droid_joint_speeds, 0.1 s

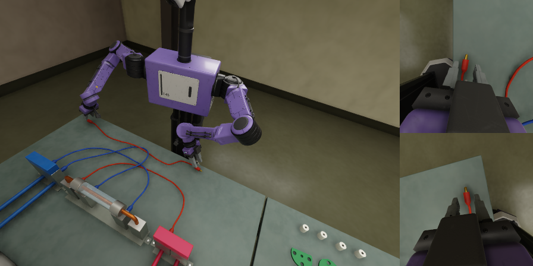R joints 94 136 51 128 11 86 -91, 150 -584 60, -11 -43 -90, -97 25 0, 37. L joints 95 23 46 134 33 102 -24, 271 171 60, 16 42 -89, 94 -34 0, 37. Torso joints 820. Base. Camera 867 244 876, -71 -10 -70, -25 96 12

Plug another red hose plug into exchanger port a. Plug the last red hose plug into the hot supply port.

[0.15, -0.11, -0.32, -0.21, -0.09, -0.19, 0.20, 0.60, -0.21, -0.06, -0.13, -0.19, -0.16, -0.12, 0.10, 0.60, 0.000, 0.000, 0.000, 0.00]
